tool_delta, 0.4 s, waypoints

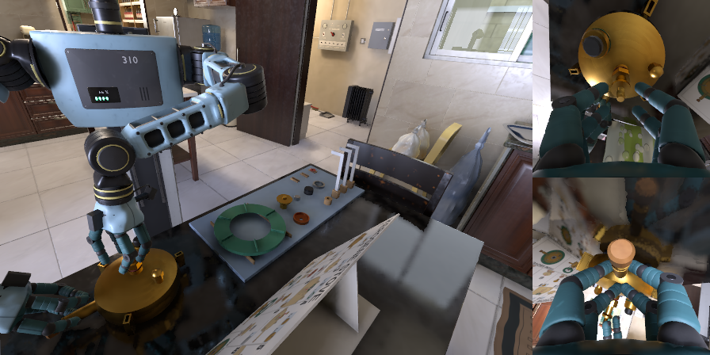R -350 484 282, 69 63 36, -66 34 67, 14, tips 19 -16 130, 19 15 130, -19 5 131, -19 -5 131. L -268 401 338, -7 99 -15, 92 1 -39, 33, tips 19 25 131, 19 -24 131, -19 -25 131, -19 24 131. Base. Camera 1302, 3 51 86, 100 -5 0

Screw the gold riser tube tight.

R500500500500500500486t500514494i502479490m500478488r500522488 L502509499489499434489t499494500i500505500m500505500r500495500 B500500500
